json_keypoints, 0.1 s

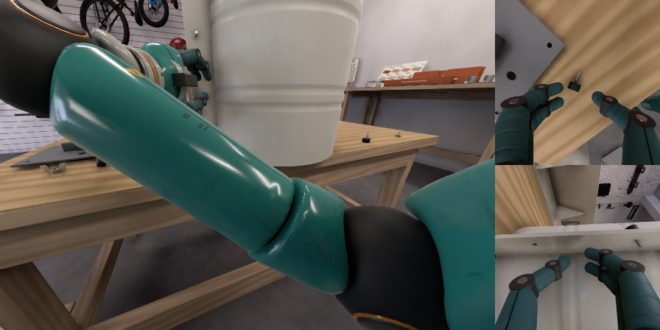R 547 79 777, 97 -25 -1, 1 1 100, 19, tips 0 -19 145, 12 18 146, -12 18 147. L 503 291 677, 5 -4 -100, -43 -90 2, 39, tips 0 29 145, 12 -28 146, -12 -27 147. Base. Head -2 23. Camera 176 -3 761, 92 -3 -39, -3 -100 0
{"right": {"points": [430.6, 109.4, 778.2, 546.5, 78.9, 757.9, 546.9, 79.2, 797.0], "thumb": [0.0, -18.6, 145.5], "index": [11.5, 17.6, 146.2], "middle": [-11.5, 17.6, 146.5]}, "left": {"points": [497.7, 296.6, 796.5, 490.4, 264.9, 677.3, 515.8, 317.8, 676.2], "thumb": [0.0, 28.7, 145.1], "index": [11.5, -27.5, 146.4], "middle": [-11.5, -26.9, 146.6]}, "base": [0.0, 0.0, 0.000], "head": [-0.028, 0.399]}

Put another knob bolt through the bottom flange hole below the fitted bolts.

{"right": {"points": [430.6, 109.4, 778.1, 546.6, 78.9, 757.5, 546.9, 79.2, 797.2], "thumb": [0.0, -18.9, 145.6], "index": [11.5, 18.0, 146.3], "middle": [-11.5, 17.8, 146.5]}, "left": {"points": [495.2, 300.0, 785.6, 489.9, 273.7, 666.1, 510.6, 318.3, 665.5], "thumb": [0.0, 21.6, 143.5], "index": [11.5, -22.1, 145.2], "middle": [-11.5, -21.0, 145.4]}, "base": [0.1, 0.0, 0.000]}
